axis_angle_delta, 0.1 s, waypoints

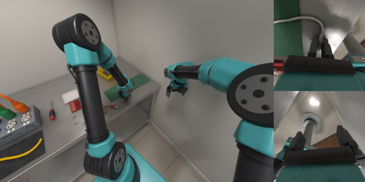R 551 158 150, 0 0 -100, 77 -64 0, 94. L 372 472 13, 0 0 -100, -17 -99 0, 16. Camera 31 53 650, 53 46 -72, 65 -76 0

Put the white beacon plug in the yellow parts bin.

right position: 0.0 0.0 0.0
left position: 0.0 0.6 2.6; gripper: 0.0
